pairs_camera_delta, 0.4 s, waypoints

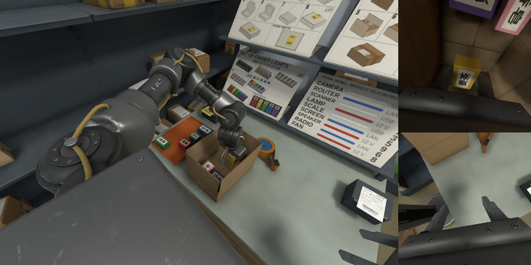R 379 271 379, -25 25 94, 88 -35 33, 79. L 163 105 743, 24 48 84, -67 -54 51, 49. Base. Head 49 46. Camera 696, 0 -69 -72

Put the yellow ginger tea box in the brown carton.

R: position x=+0 y=+0 z=+0 | L: position x=-1 y=+38 z=+40 grip=+10 | base forward=+0 left=+0 turn_left=+0.0
